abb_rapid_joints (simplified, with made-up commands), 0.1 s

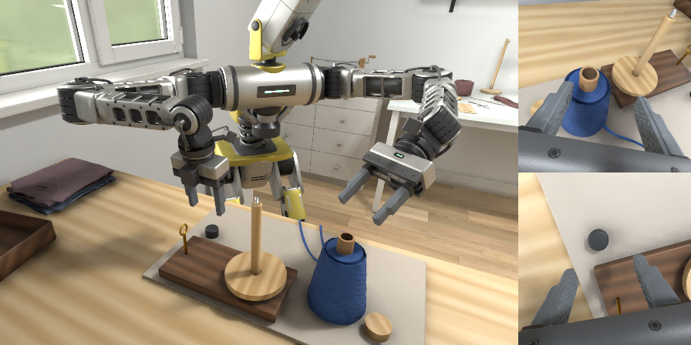R joints 99 65 -93 116 102 -92 98, 373 -257 107, -8 9 -99, 74 67 0, 62. L joints 99 27 -100 73 140 -41 129, 581 -21 187, 21 -81 -55, -97 -24 -1, 67. Torso joints 275. Base. Camera 974 -346 495, -84 29 -46, 32 95 2
T_ROB_R: MoveAbsJ [99.0,65.4,-93.4,115.7,102.2,-91.6,98.1], v10, fine, tool0;
T_ROB_R: g_MoveTo 61.8;
T_ROB_L: MoveAbsJ [98.9,26.7,-100.4,73.2,139.6,-40.8,129.2], v10, fine, tool0;
T_ROB_L: g_MoveTo 67.1;
Set_torso [274.6];
Set_base [0.0,0.0,0.0];

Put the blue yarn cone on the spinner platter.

T_ROB_R: MoveAbsJ [96.7,66.0,-95.0,122.9,95.2,-88.9,99.3], v300, fine, tool0;
T_ROB_L: MoveAbsJ [94.8,24.2,-96.7,65.7,141.2,-43.6,123.5], v300, fine, tool0;
Set_base [-0.1,0.1,0.0];
